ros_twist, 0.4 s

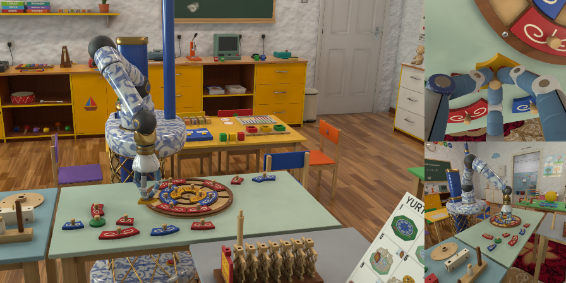R 519 -8 825, 0 0 -100, 73 69 0, 8, tips 0 -11 145, 10 6 146, -12 6 146. Base. Camera 1974 -113 1480, -93 21 -31, 21 98 1

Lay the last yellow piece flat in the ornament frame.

twist: {linear: {x: -0.131, y: 0.235, z: 0.000}, angular: {x: -0.06, y: -0.14, z: -1.43}}
gripper: {position: 0.000}
thumb: {thumb_x: 0.000, thumb_y: 0.000, thumb_z: 0.000}
index: {index_x: 0.000, index_y: 0.000, index_z: 0.000}
middle: {middle_x: 0.000, middle_y: 0.000, middle_z: 0.000}
cmd_vel: {linear: {x: 0.000, y: 0.000}, angular: {z: 0.000}}
